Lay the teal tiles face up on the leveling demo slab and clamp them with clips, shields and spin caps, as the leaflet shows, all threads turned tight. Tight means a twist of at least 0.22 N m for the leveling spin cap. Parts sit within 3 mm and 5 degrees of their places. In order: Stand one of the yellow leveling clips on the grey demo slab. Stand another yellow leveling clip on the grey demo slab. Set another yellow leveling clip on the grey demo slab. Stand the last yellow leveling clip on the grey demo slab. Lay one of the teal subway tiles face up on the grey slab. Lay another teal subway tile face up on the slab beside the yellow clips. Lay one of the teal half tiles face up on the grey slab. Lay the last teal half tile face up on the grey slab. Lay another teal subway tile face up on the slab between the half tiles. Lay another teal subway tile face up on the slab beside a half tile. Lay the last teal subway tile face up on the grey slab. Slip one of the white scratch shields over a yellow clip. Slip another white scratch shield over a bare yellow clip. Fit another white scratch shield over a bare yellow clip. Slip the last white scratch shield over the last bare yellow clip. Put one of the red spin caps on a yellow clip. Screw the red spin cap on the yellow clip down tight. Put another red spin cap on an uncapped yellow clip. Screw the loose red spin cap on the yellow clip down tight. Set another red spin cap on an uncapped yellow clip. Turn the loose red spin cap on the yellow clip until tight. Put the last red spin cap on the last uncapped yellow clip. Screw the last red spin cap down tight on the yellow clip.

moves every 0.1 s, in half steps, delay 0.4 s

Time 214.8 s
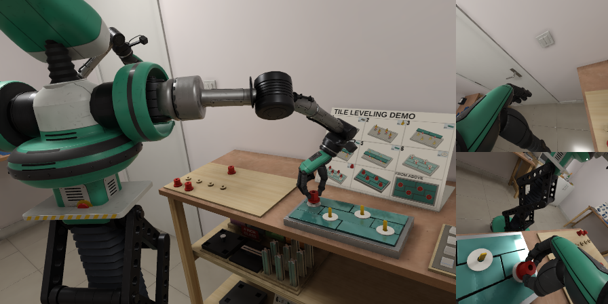C519 R555626475498600496400498505019t515529624i524564625m506561625r490543556l478542551e525538439 L407533585501600500481500402096t515512623i521394624m504394625r487393622l472396602e338533535

R500504492502624502500
R499502494502616500500t503516496i498489497m500495498
R497502496500580500500t501505499i499496499m500498499
R498502498500538500500t500499500i500501500m500501500
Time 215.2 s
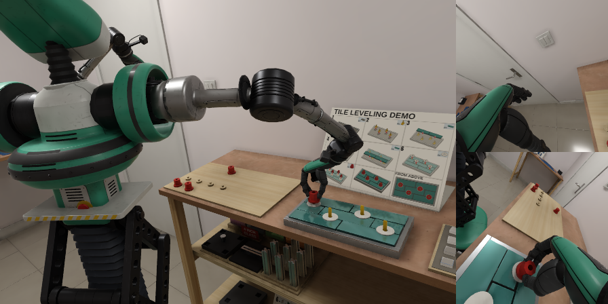C519 R556627474497600499438499579019t516529624i524564625m506561625r490543556l478542551e522534419 L407533585501600500481500402096t515512623i521394624m504394625r487393622l472396602e338534535

R500500500502508500500t501498500
R500500500502496500500t501498500i500502500m500501500
Rt501498500i500502500m500502500
Rt500495500i500505500m500508500r500499501l500499501
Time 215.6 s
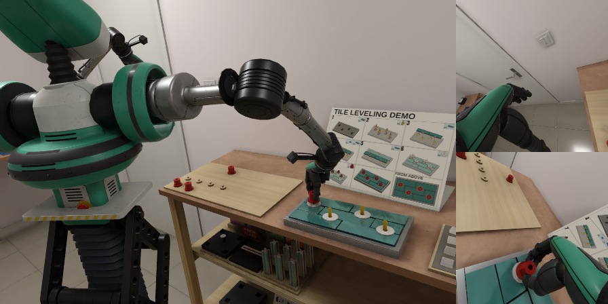C519 R556627474497600502500498600020t515528624i524565626m506562625r490543556l478542551e514528404 L407533585501600500481500402096t515512623i521394624m504394625r487393622l472396602e338534535

Ri500505500m500510500r500499502
Rr500498506l501498505
Rt500499500m500503500r500499504l501499503
R500498500500496500500r500497505l501499506
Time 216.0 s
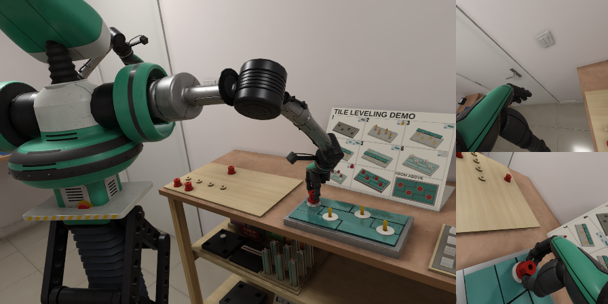C519 R556627473497600503500497600025t515526624i524567626m506564625r490543556l478542551e514527403 L408533585500600500481500402096t515512623i521394624m504394625r487393622l472396602e338534535

R498498502497460496500r500498503
R497498505494414491500r500499503l500499504e524530540
R497498505496384493500r500500502l500500502
R498500502499374496500
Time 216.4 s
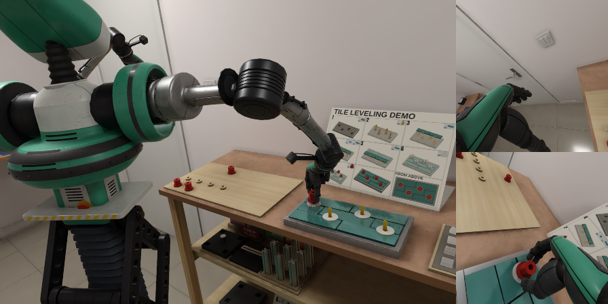C519 R556627473497600503500497600035t515522624i524572626m506573625r490541561l478540555e514527403 L407533585500600500481500402096t515512623i521394624m504394625r487393622l472396602e338534535

R498500502500372500500r500501501
R498500502498372500500r500501501
R498498500498374500500r500501501
R498498498498374500500
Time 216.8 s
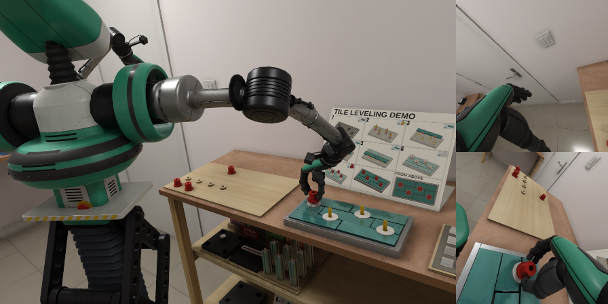C519 R555626474501600500443501582035t515522624i524572626m506572625r490539564l478539559e518532410 L407533585501600500481500402096t515512623i521394624m504394625r487393622l472396602e338534535

R498500498498374500500
R498500498496374501500
R498500498498374498500
R498500498498372498500
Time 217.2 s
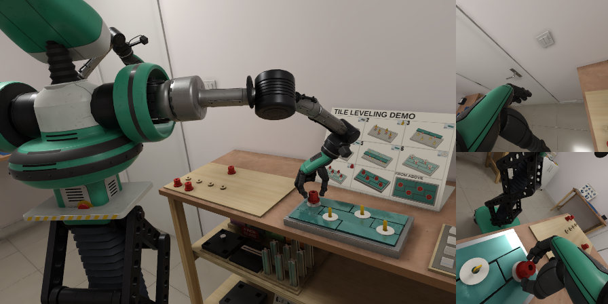C519 R555626474501600501400501507035t515522624i524572626m506572625r490540565l478539559e524536430 L408533585500600500481500402096t515512623i521394624m504394625r487393622l472396602e338534535

R500500498498372498500
R500500498498374498500
R500500498500374500500
R500500498500374500500
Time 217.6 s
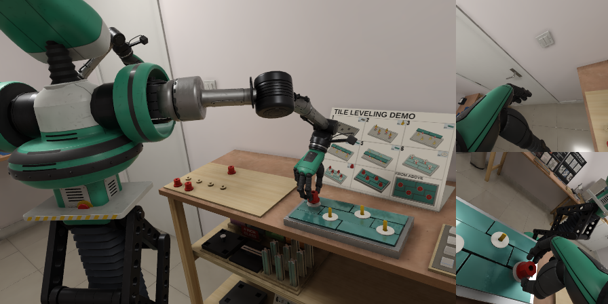C519 R555626474500600500431500428035t515522624i524572626m506572625r490540566l478539559e525537440 L408533585500600500481500402096t515512623i521394624m504394625r487393622l472396602e338534535

R502498498500374498500e490494429 Le500500498
R500498498500374498500
R498500500500374500500
R500502498500372500500t500502500i500497500m500499501
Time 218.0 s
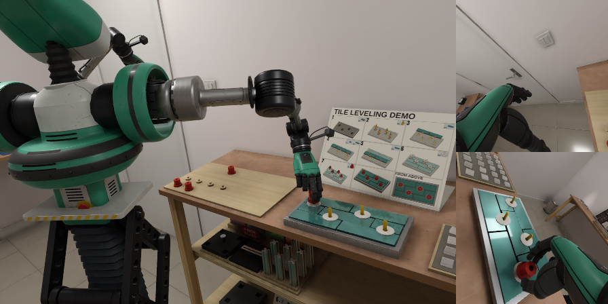C519 R555626474499600499513499401035t515522624i524572626m506572625r490540566l478539559e525536434 L408533585500600500481500402096t515512623i521394624m504394625r487393622l472396602e338534535

R500500500502372500500t500505500i500494500m500496500e461472408
R500498500502376500500t500505500i500494500m500495500
R500498498502410500500t500505500i500493500m500494500e465476438
R500498498502454500500t500505500m500495500
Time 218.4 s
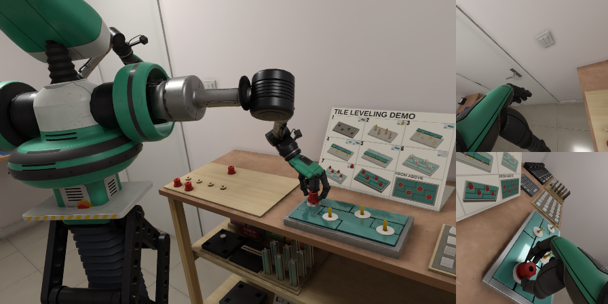C519 R555626473500600498585499447035t515522624i524572626m506572625r490540566l478539559e521534419 L408533585500600500481500402096t515512623i521394624m504394625r487393622l472396602e338534535

R498500500502488500500t500502500i500498500m500499500
R500500500502506500500t500509498i499494498m500497499r500500499l500500499
R500502500500544500500t501517495i498490497m499494497r500500497l501500497
R498502500500584500500t501519494i498489496m499493497
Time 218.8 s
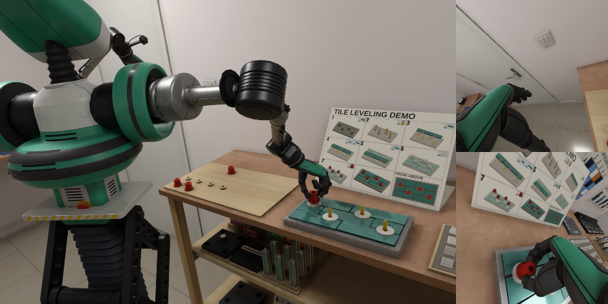C519 R555626473500600498599500517025t515526625i524565626m506567625r490540566l478539559e514528404 L407533585501600500481500402096t515512623i521394624m504394625r487393622l472396602e338534535

R496502501500610500500t502520494i498487496m500492497r500500497
R496502501500618500500t504519494i498486496r500500497l501500498e539530584
R496502503498620500500t505520494l500500498
R498502502498620500500t505519494r500500497l500500498
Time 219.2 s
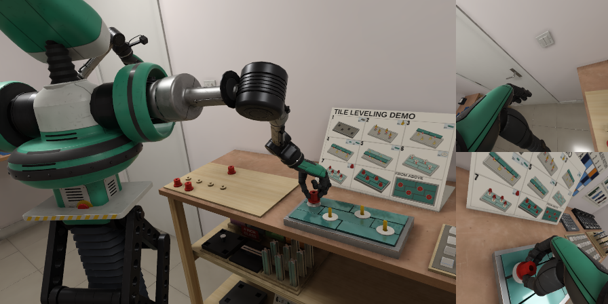C519 R555626473500600499600500500020t514529624i524565626m506564624r490540564l479540558e515529404 L407533585500600500481500402096t515512623i521394624m504394625r487393622l472396602e338534535

R498502502498620500500t506518495i498488496m499493498r500500497l500500498
R498502502498620502500t506516495i498489496m499494498l500501498
R498502502500620502500t506515496i498490497m499495499r500501498l500501498
R500502502500618502500t505514496m500496499l500501498
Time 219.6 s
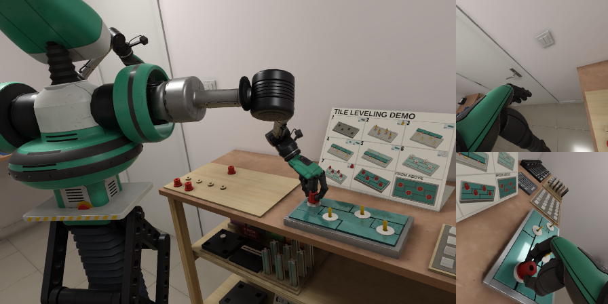C519 R555627474500600499569499427019t513529624i524564626m507563624r490540561l479540555e522534419 L408533585500600500481500402096t515512623i521394624m504394625r487393622l472396602e338534535

R500502502500618500500r500501499e503502544
R502502502500618500500t504513497m500497499r499501499l500501499
R502502502500620500500l500501499
R502502500500618502500t504512497r499501499
